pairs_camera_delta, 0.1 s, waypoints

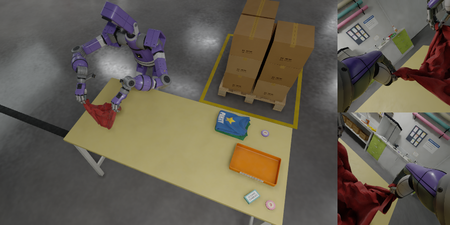R -621 -83 1613, 2 78 63, -12 63 -77, 0, tips 17 44 122, 19 59 126, 4 56 125, -12 51 122. L -370 -28 1557, -12 73 67, 65 -46 61, 1, tips 15 -43 122, 20 -61 126, 3 -59 125, -12 -53 122. Base. Camera 1432, -5 -59 -80

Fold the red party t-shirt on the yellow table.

R: position x=+7 y=-25 z=-35 rotation rx=-0.3 ry=-0.1 rz=+0.1 thumb thumb_x=+3 thumb_y=+24 thumb_z=-12 index index_x=+1 index_y=-21 index_z=-9 middle middle_x=+1 middle_y=-7 middle_z=-4 ring ring_x=+0 ring_y=-1 ring_z=+0 | L: position x=+23 y=-16 z=-44 rotation rx=-3.0 ry=-3.9 rz=-1.4 grip=-1 thumb thumb_x=+4 thumb_y=-26 thumb_z=-13 index index_x=+0 index_y=+22 index_z=-9 middle middle_x=+1 middle_y=+9 middle_z=-4 ring ring_x=+0 ring_y=+1 ring_z=+0 | base forward=+0 left=+0 turn_left=+0.0
